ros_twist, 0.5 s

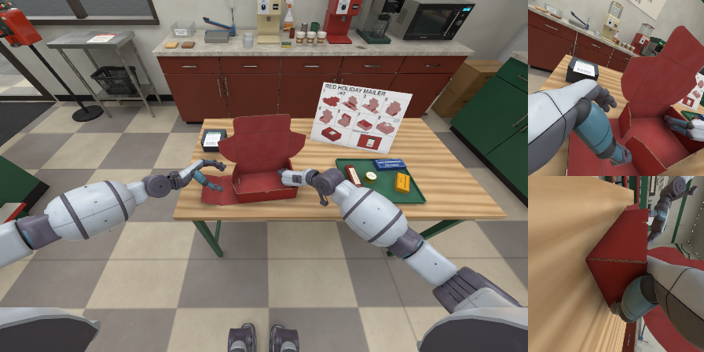R 688 -121 27, 79 -1 -61, 0 100 -2, 3, tips 18 44 152, 28 67 152, 7 69 154. L 628 193 76, 3 -82 -57, -100 -5 1, 98, tips 21 1 153, 30 -117 154, 6 -118 154. Base. Head 0 52. Camera 134 0 717, 62 0 -79, 0 -100 0

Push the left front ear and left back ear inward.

right_twist: {linear: {x: 0.000, y: 0.000, z: 0.000}, angular: {x: 0.00, y: 0.00, z: 0.00}}
right_gripper: {position: 0.000}
right_thumb: {thumb_x: 0.000, thumb_y: 0.000, thumb_z: 0.000}
right_index: {index_x: 0.000, index_y: 0.000, index_z: 0.000}
right_middle: {middle_x: 0.000, middle_y: 0.000, middle_z: 0.000}
left_twist: {linear: {x: -0.028, y: -0.052, z: -0.031}, angular: {x: 0.00, y: 0.00, z: 0.12}}
left_gripper: {position: 0.098}
left_thumb: {thumb_x: 0.000, thumb_y: 0.000, thumb_z: 0.000}
left_index: {index_x: 0.000, index_y: 0.000, index_z: 0.000}
left_middle: {middle_x: 0.000, middle_y: 0.000, middle_z: 0.000}
cmd_vel: {linear: {x: 0.000, y: 0.000}, angular: {z: 0.000}}
head: {pan: 0.00, tilt: 0.00}
